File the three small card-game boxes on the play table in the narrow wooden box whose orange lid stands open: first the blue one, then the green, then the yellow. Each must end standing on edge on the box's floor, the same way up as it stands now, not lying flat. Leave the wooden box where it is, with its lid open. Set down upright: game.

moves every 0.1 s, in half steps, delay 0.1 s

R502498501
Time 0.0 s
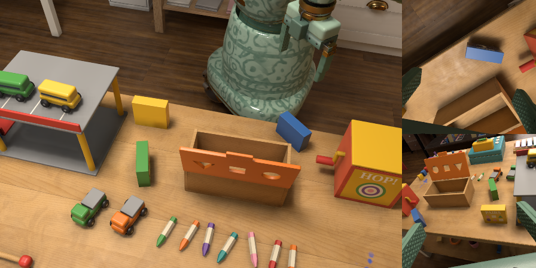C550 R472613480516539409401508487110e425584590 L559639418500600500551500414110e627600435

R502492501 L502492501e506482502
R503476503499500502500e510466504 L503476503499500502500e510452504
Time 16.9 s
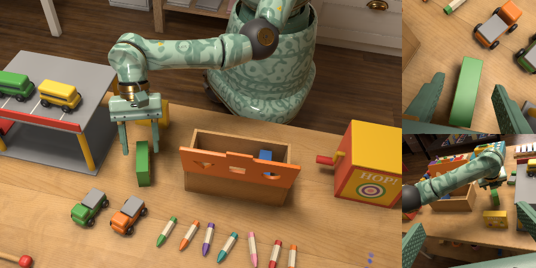C550 R472603480516539409401508486110e430567592 L469677381505585447400500491058e536630430

L501554493
L500536500
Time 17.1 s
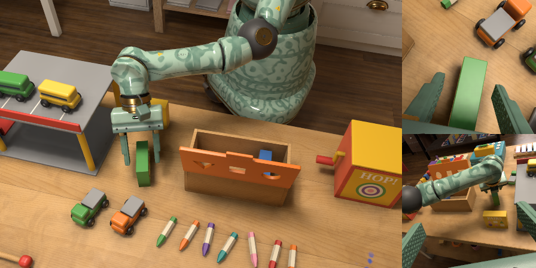C550 R472603480516539409401508486110e430567592 L469684380505585447400500492058e535631431

L502518501
hold
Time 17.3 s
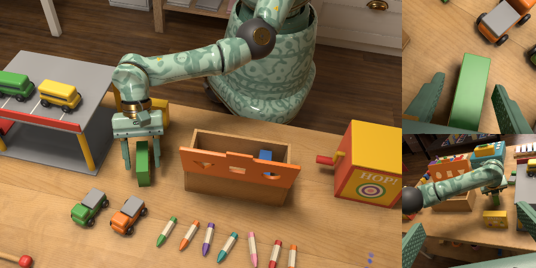C550 R472603480516539409401508486110e430567592 L468686380504585447400500492058e535631431

hold
L500498500502500501468
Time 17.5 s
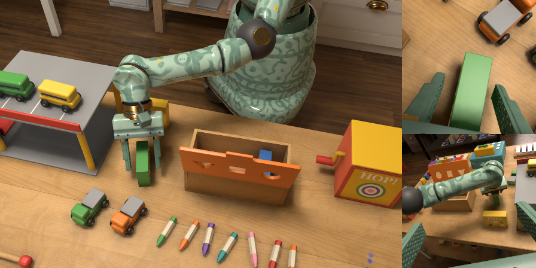C550 R472603480516539409401508486110e430567592 L469686380504585447400500492058e535631431

hold
hold
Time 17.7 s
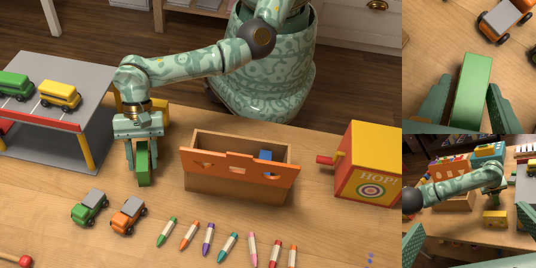C550 R472603480516539409401508486110e430567592 L469686380504585448400500492028e535631431

hold
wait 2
L503468505500502500500
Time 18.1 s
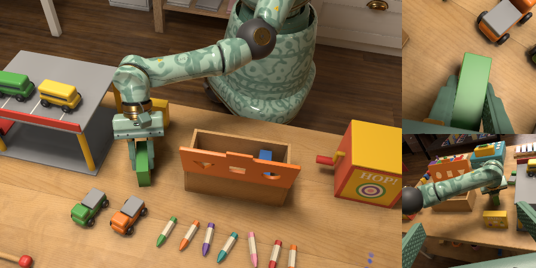C550 R472603480516539409401508486110e430567592 L468686380504585448400500492028e535631431

L509434508500504500500
L523412510499508502500
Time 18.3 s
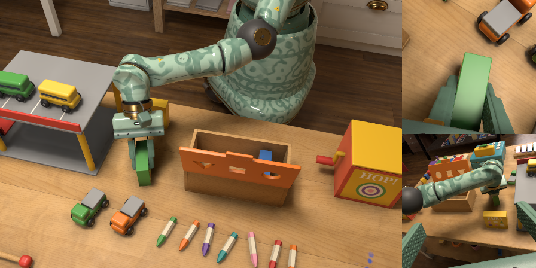C550 R472603480516539409401508486110e430567592 L469682381504585448400500493028e537631430

L543408511497510500500
L566414509498512499500
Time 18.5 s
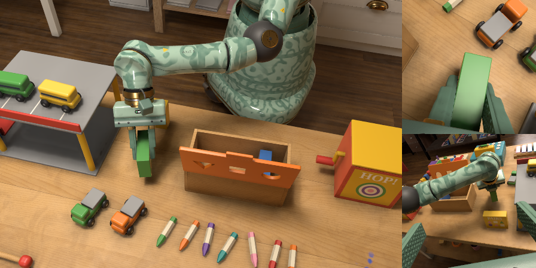C550 R472603480516539409401508486110e430567592 L472673382501585447400499496028e543632427

L581426504500514500500
L592438497500514500500
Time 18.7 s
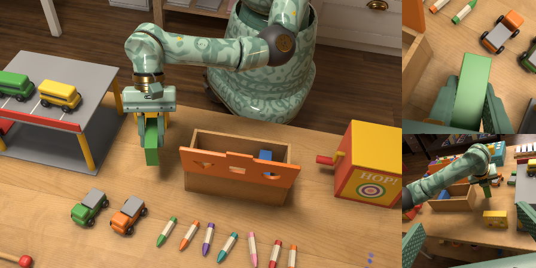C550 R472603480516539409401508486110e430567592 L480664383499585447400499501028e553632424

L599450493498514499500
L604462489498514499500
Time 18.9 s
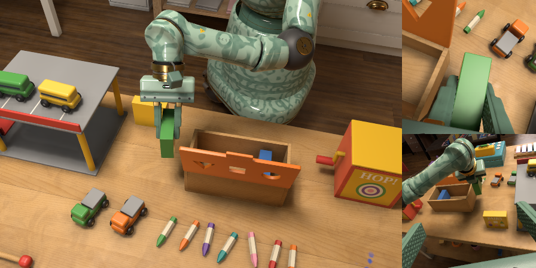C550 R472603480516539409401508486110e430567592 L490658383496585447400499506028e564631422

L607472486501512498500
L608486482501512498500
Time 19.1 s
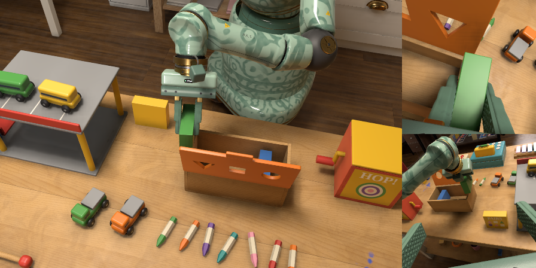C550 R472603480516539409401508486110e430567592 L501655382493585447401499511028e577627419

L603498478501512498500
L587512472500510500500
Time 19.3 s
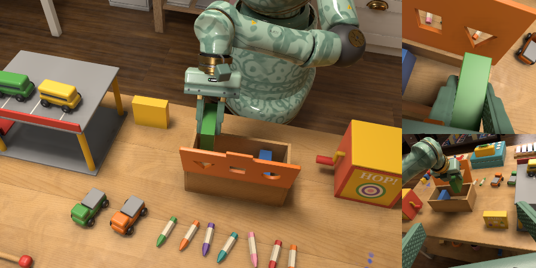C550 R472603480516539409401508486110e430567592 L512655380491585448401499516028e591621418

L567522471500506500500
L537516482498504499500
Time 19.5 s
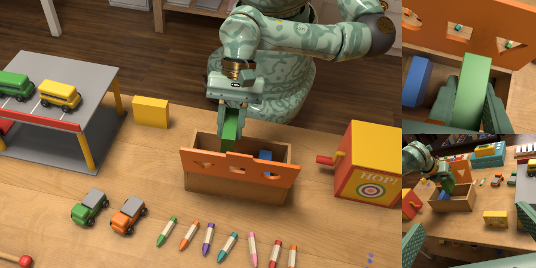C550 R472603480516539409401508486110e430567592 L521657376489585449402499519028e599615419

L512504495
L503498500
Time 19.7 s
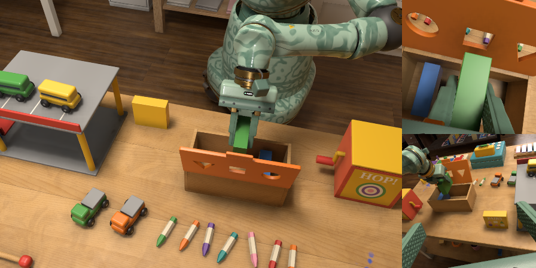C550 R472603480516539409401508486110e430567592 L524658375489585448402500521028e600614419

hold
L502502501
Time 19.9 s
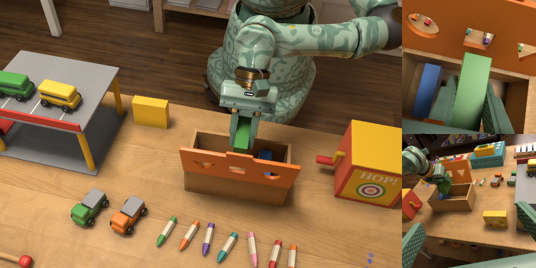C550 R472603480516539409401508486110e430567592 L524658375489585448402500521028e601614419

L502524504501498498500
L503552505503498500500
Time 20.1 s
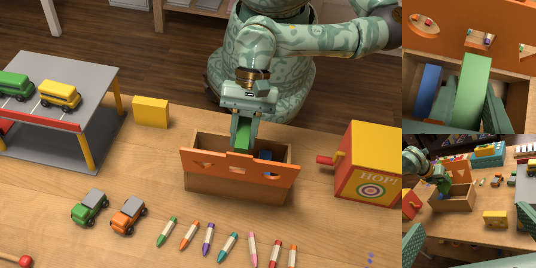C550 R472603480516539409401508486110e430567592 L524659375489585448402500520028e600616420

L503572503
L502582501
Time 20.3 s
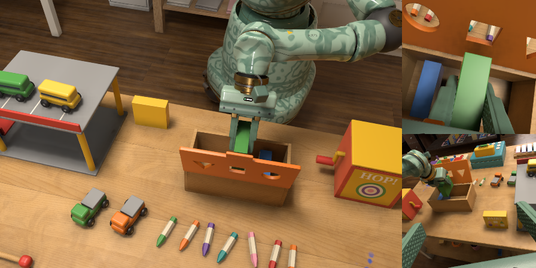C550 R472603480516539409401508486110e430567592 L524666375490586449402500520028e600619422

L502576501
L502562501
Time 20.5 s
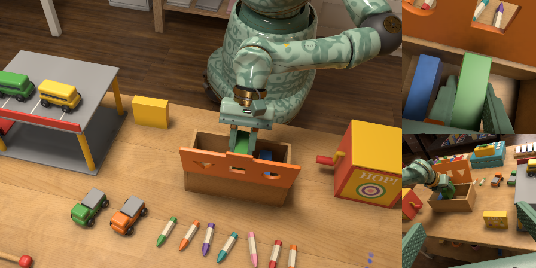C550 R472603480516539409401508486110e430567592 L524675375490586449402500520028e599623424

L502544501
L502530501
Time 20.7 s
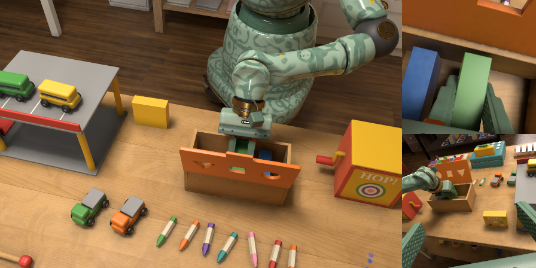C550 R472603480516539409401508486110e430567592 L524682375490586449402500520028e599626425

L500514500
L500506500
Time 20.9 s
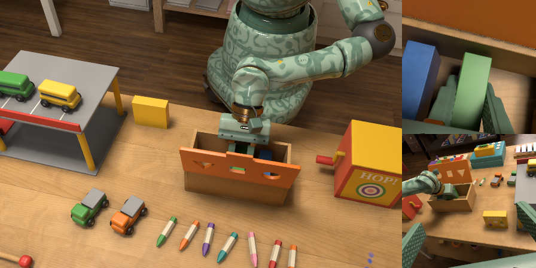C550 R472603480516539409401508486110e430567592 L524684376489586449402500520028e598627425

hold
L502498501
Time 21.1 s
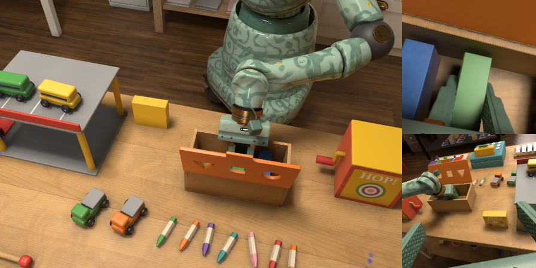C550 R472603480516539409401508486110e430567592 L524685375489586449402500520028e598627426

hold
hold
L500498500500500500513
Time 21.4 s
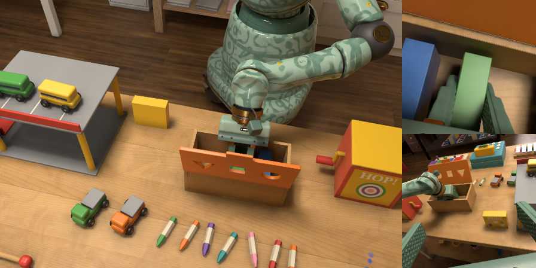C550 R472603480516539409401508486110e430567592 L524685375489586449402500520028e598627426

hold
hold
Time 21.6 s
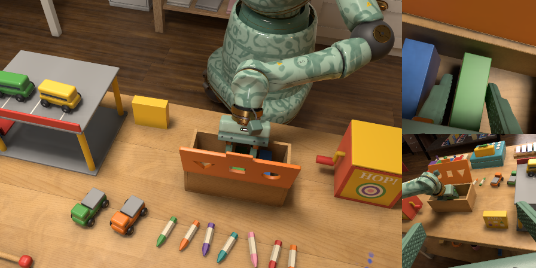C550 R472603480516539409401508486110e430567592 L524685375489586449402500520041e598627425

hold
L502494501
L499468502500502500500e507490495
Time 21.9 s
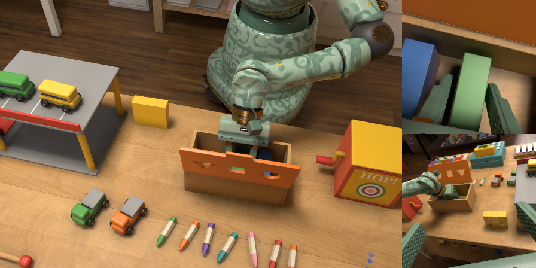C550 R472603480516539409401508486110e430567592 L524685376489586449402500520041e598627425

L495440503500508500500e509474487
L480432517501520498500e507466482
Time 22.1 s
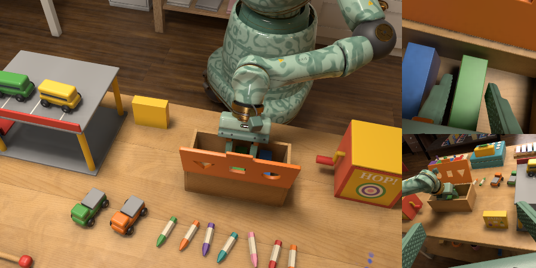C550 R472603480516539409401508486110e430567592 L524678376488586450403500523041e599624424

L464442530503532500500
L455458537503536500500
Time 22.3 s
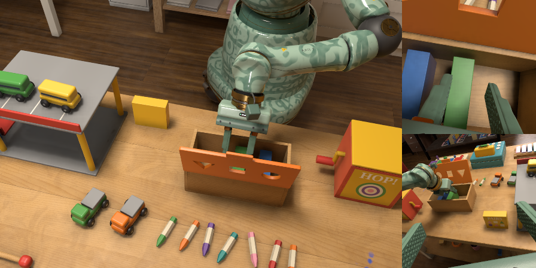C550 R472603480516539409401508486110e430567592 L520672379483586452406500533041e600621422

L452470540504538498517
L453478539504538498500
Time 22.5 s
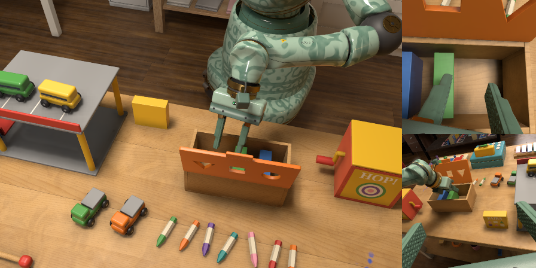C550 R472603480516539409401508486110e430567592 L515669383477587456411500546049e599619421

L453484539504538498500
L453488539503538500500
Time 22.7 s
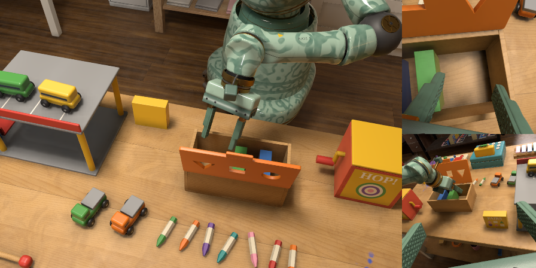C550 R472603480516539409401508486110e430567592 L510667387472587460419500558058e597619420

L456490539503538500500e482512500
L459492538504538498500e480514499
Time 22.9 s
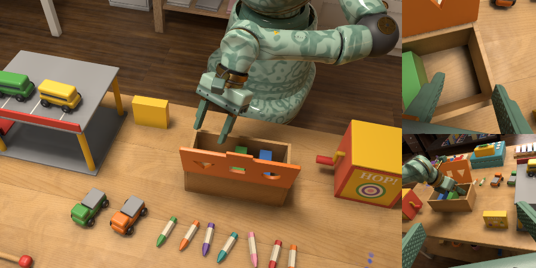C550 R472603480516539409401508486110e430567592 L505666392467588466428500569058e595620420

L460494537504538498500e476512498
L460494537503538497500
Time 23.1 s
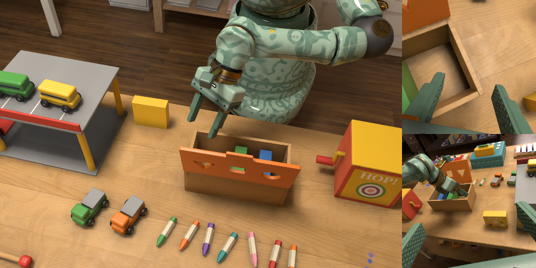C550 R472603480516539409401508486110e430567592 L500666396464589472439500579058e592622420

L460494537501538498500
L459494538503538497500
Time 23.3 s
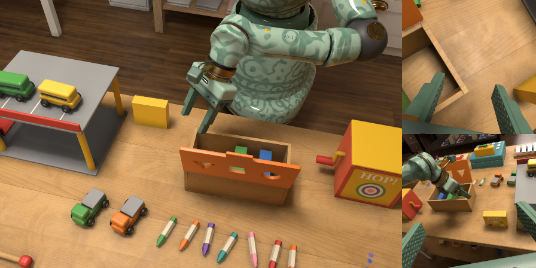C550 R472603480516539409401508486110e430567592 L496665400461589477451501587058e589623419

L459496538503538497500
L460496540503538497500
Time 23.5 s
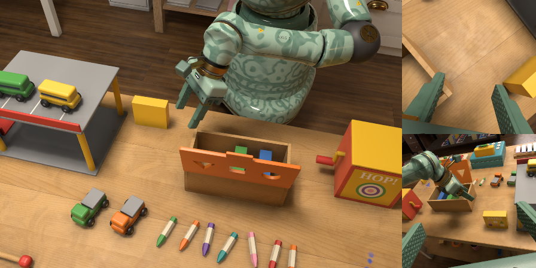C550 R472603480516539409401508487110e430567592 L491665404460590484464501593058e585624419

L460496540501538498500
L458496540501538498500
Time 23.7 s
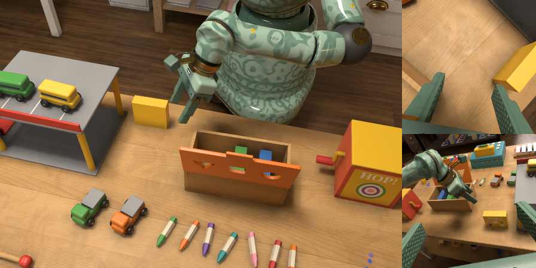C550 R472603480516539409401508486110e430567592 L487664408459591490477501597058e581626419

L456498542501536498500
L454498545501538498500e445520508
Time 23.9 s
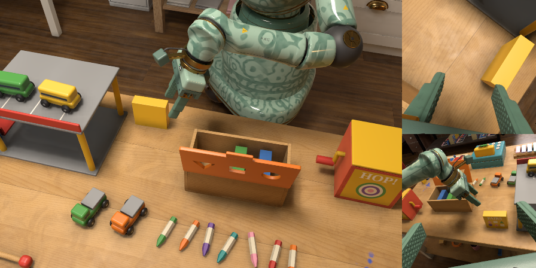C550 R472603480516539409401508487110e430567592 L482664412459591496491500600058e576627419

L451498548503538497500
L448498551500534497500
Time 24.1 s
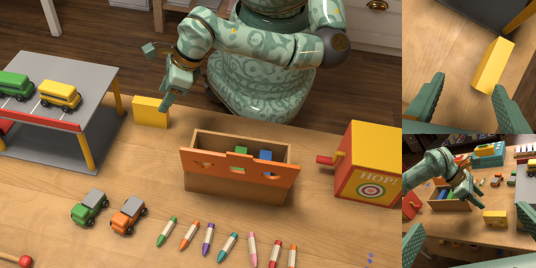C550 R472603480516539409401508487110e430567592 L477664417460592502506500600058e570629420

L451498548500530497500
L470498529500518500500
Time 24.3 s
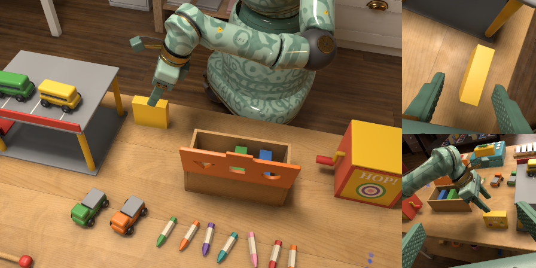C550 R472603480516539409401508487110e430567592 L471664423461592507517500599058e563630421

L492498509500506500500
L502498501
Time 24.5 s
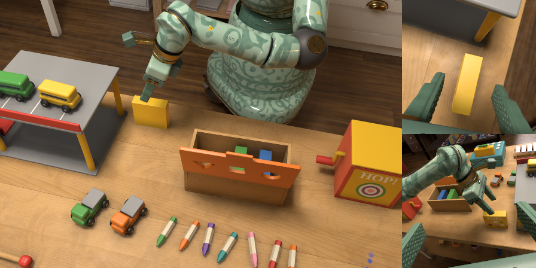C550 R472603480516539409401508486110e430567592 L470664424462592508520500598058e562630421

hold
L500504500
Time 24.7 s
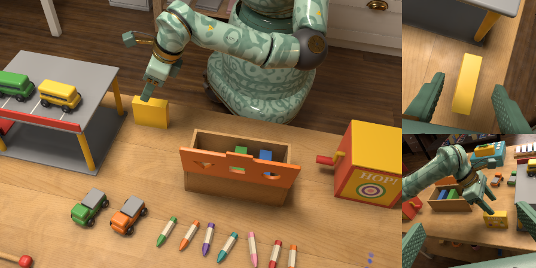C550 R472603480516539409401508486110e430567592 L470664424462592508520500598058e562630421

L496526502
L492550506
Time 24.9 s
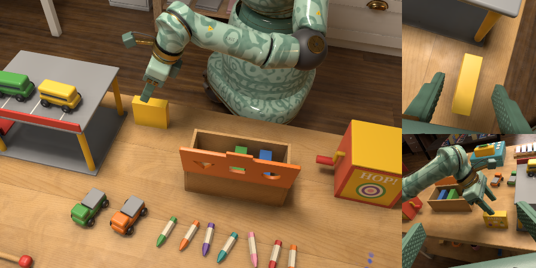C550 R472603480516539409401508486110e430567592 L470667424462592508520500598058e562631422

L493564505500502500500
L497566503
